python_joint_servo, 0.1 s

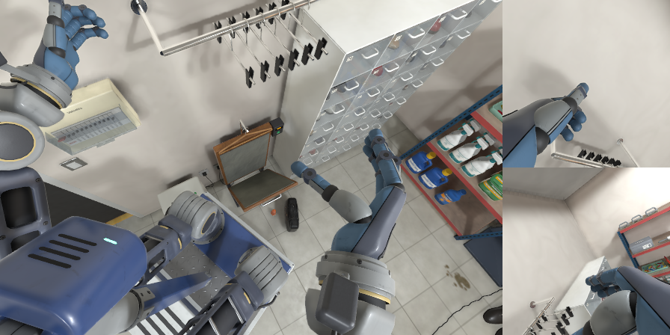R joints 10 -48 -12 103 47 60 37, 367 -100 1772, 50 85 -16, 87 -50 4, 81, tips 13 -10 103, 18 89 104, 3 90 105, -11 90 102. L joints 10 -54 -20 104 3 40 69, 333 290 1773, 96 -29 -5, -29 -96 -2, 0, tips 54 -80 67, 20 -68 88, 4 -71 94, -11 -66 89. Torso joints 769. Camera 215 -95 2008, 29 25 -92, 63 -78 -1
right.servo_j([0.177, -0.833, -0.218, 1.798, 0.820, 1.043, 0.654])
right.gripper.move(0.081)
right.move_thumb(0.013, -0.010, 0.103)
right.move_index(0.018, 0.089, 0.104)
right.move_middle(0.003, 0.090, 0.105)
right.move_ring(-0.011, 0.090, 0.102)
left.servo_j([0.179, -0.938, -0.346, 1.820, 0.044, 0.692, 1.210])
left.gripper.move(0.000)
left.move_thumb(0.054, -0.080, 0.067)
left.move_index(0.020, -0.068, 0.088)
left.move_middle(0.004, -0.071, 0.094)
left.move_ring(-0.011, -0.066, 0.089)
torso.move(0.769)

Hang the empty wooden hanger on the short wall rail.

right.servo_j([0.179, -0.823, -0.217, 1.779, 0.819, 1.050, 0.662])
left.servo_j([0.179, -0.928, -0.344, 1.800, 0.046, 0.703, 1.212])
left.move_index(0.020, -0.068, 0.089)
left.move_ring(-0.011, -0.067, 0.089)
torso.move(0.745)
